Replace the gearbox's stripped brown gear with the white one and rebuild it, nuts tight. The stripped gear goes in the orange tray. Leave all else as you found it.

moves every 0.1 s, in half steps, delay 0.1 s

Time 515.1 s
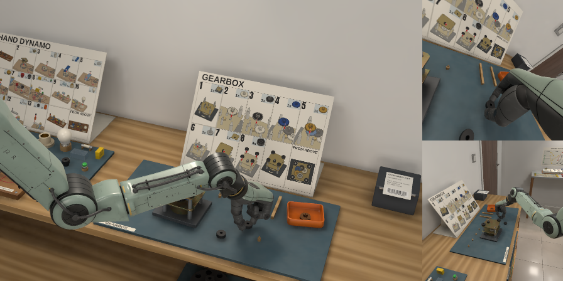C532 R539762567502600501579498561008t520537648i521576650m508552579r487549571e435712517

R500482500
R500488500
Rm500501499r500502499
hold
hold
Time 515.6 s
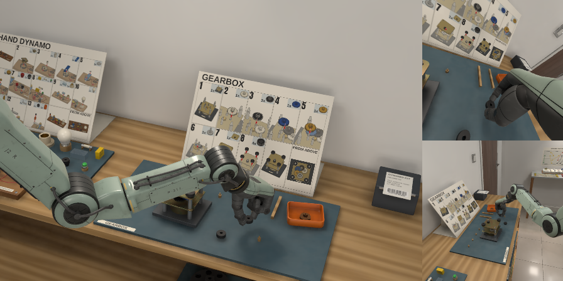C532 R539758567501600501579499562009t520537648i521576650m508554576r487551568e436711517

R492494505500506500500
R484490511500512500500
R472482520500518500500
R462472529500528500500
R448464541500538500500
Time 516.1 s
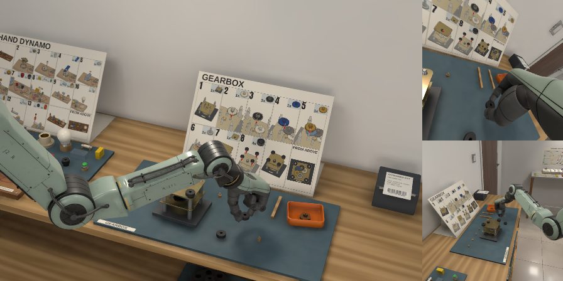C532 R535756569501600501584499555009t520537648i521576650m508554576r487552567e432713519

R435458550498546499500
R429452553498552499500
R428450555500554500500
R433456551499550502500
R443462545499544502500
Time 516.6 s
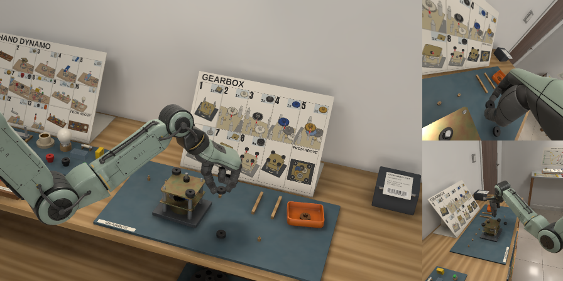C532 R518744582502600501599498513009t520537648i521576650m508554576r487552567e421716527

R454472538499534502500
R465484528499524502500
R478498517499514502500
R489508507
R496506502499500502500
